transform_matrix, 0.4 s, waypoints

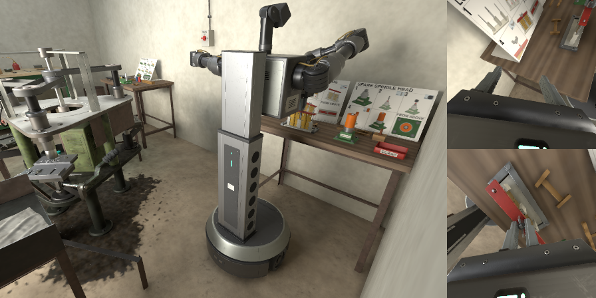R 399 -71 933, -1 -1 -100, 92 -38 0, 15. L 474 309 1004, 47 -61 -63, -88 -31 -36, 79. Base. Camera -941 -677 1330, 65 62 -44, 69 -72 0
right matrix: 0.384 0.923 -0.006 0.399 0.923 -0.384 -0.008 -0.071 -0.009 -0.002 -1.000 0.933; gripper: 0.015
left matrix: -0.025 -0.881 0.473 0.474 -0.728 -0.308 -0.612 0.309 0.685 -0.360 -0.633 1.004; gripper: 0.079
base: 0.000 0.000 0.000

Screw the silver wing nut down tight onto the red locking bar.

right matrix: 0.960 0.281 -0.006 0.399 0.281 -0.960 -0.001 -0.070 -0.006 -0.001 -1.000 0.934; gripper: 0.000
